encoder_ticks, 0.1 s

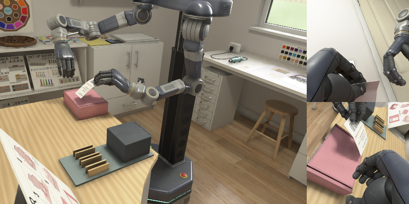R joints 28 68 -64 66 89 -81 -53, 559 -83 957, 0 0 -100, 11 99 0, 31, tips 15 24 125, 21 70 125, 4 69 125, -13 71 122, -28 73 109. L joints 21 -10 -16 97 121 -44 -105, 492 71 971, 73 -63 -27, -34 1 -94, 0, tips 15 -41 124, 21 -51 126, 4 -53 125, -12 -52 121, -27 -49 109. Torso joints 585. Base. Camera 972 1014 1389, -59 -68 -43, -79 61 10
2367,2827,1323,2802,3057,1131,1440,31,15,24,125,21,70,125,4,69,125,-13,71,122,-28,73,109,2287,1933,1862,3151,3424,1548,853,0,15,-41,124,21,-51,126,4,-53,125,-12,-52,121,-27,-49,109,585,0,0,2048

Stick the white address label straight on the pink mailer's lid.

2367,2827,1323,2802,3057,1131,1440,31,15,24,125,21,70,125,4,70,125,-13,71,122,-28,73,109,2264,1954,1766,3127,3510,1643,740,0,17,-53,120,21,-44,123,4,-50,123,-12,-52,121,-28,-50,109,585,0,0,2048
